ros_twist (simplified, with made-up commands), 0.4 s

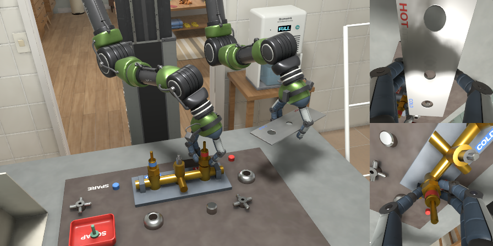R 575 74 95, -4 -4 -100, -72 -69 5, 25, tips 0 -22 145, 12 21 146, -12 19 146. L 576 329 153, -1 0 -100, 92 40 -1, 56, tips 0 38 145, 12 -35 146, -12 -35 146. Base. Camera 1346 -132 693, -84 17 -51, 22 98 -4

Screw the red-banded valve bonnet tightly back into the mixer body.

right_twist: {linear: {x: 0.000, y: 0.000, z: -0.001}, angular: {x: -0.01, y: 0.01, z: 0.69}}
right_gripper: {position: 0.037}
right_thumb: {thumb_x: 0.000, thumb_y: -0.023, thumb_z: 0.002}
right_index: {index_x: 0.000, index_y: 0.020, index_z: 0.001}
right_middle: {middle_x: 0.000, middle_y: 0.021, middle_z: 0.002}
left_twist: {linear: {x: 0.000, y: 0.000, z: 0.000}, angular: {x: 0.00, y: 0.00, z: 0.00}}
left_gripper: {position: 0.041}
left_thumb: {thumb_x: 0.000, thumb_y: 0.000, thumb_z: 0.000}
left_index: {index_x: 0.000, index_y: 0.000, index_z: 0.000}
left_middle: {middle_x: 0.000, middle_y: 0.000, middle_z: 0.000}
cmd_vel: {linear: {x: 0.000, y: 0.000}, angular: {z: 0.000}}
